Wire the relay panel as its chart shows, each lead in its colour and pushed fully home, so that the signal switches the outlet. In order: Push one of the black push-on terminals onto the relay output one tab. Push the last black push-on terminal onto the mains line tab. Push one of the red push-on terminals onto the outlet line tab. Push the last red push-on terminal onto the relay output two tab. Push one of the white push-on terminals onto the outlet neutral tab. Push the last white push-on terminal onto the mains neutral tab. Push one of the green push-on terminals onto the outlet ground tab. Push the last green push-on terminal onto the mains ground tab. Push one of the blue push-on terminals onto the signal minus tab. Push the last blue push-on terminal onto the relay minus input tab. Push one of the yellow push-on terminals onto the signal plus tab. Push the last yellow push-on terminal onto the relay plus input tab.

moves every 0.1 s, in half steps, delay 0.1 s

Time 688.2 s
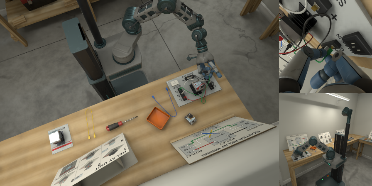C568 R588770384525561425594504535000t500491657i477500598m500510656r373500635e524687456

R501508502
R500508500t500499501
Rt500503499
Rt500506497
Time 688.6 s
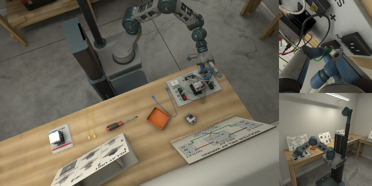C568 R588770384525560424594504535001t500487659i477500598m500507654r373500635e524688456

Rt500510494
hold
hold
R502508503493500513500t500504498
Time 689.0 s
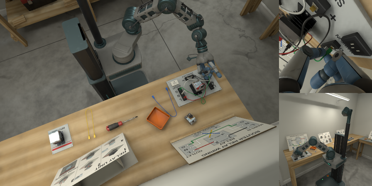C568 R588770384525560424594504535000t500488658i477500598m500507654r373500635e524688456

R505508506484500525500t500506498
R504510505488500520500t500508497
R501510502t500512496
R500512500500500503500t500514494
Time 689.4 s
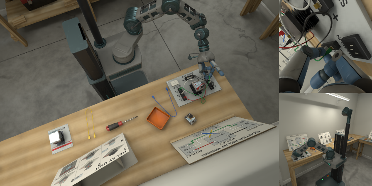C568 R589770384519557420592517534000t500488659i477500598m500507654r373500635e529691458

R500516500t500516493
R500520500
R500522500t500501498
Rt500501497
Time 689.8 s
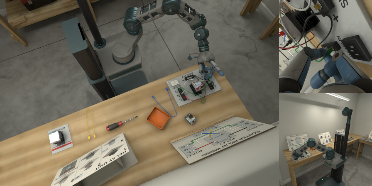C568 R589771384519556419593518534000t500491659i477500598m500509655r373500635e529692458

R500520503t500500496
Rt500506494
Rt500510493
Rt500515494
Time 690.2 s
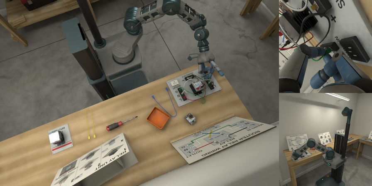C568 R589772384519556420592517534001t500486657i477500598m500505653r373500635e530693458

hold
hold
R500512500507500505500
R502514499511500507500
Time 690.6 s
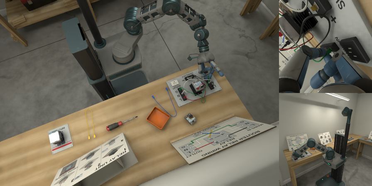C568 R589772384519557420592518534000t500489657i477500598m500508654r373500635e530693458

R502516499
R500520500t500503500
R500522503t500504500
R498524501t500507499
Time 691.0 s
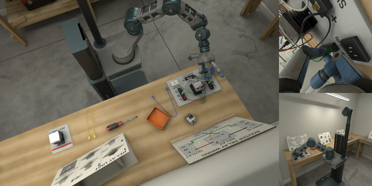C568 R589772384518560422592518534001t500487659i477500598m500507654r373500635e530692457

Rt500512497
R497518500t500517493
R497500500t500522488
R498488501501500502500
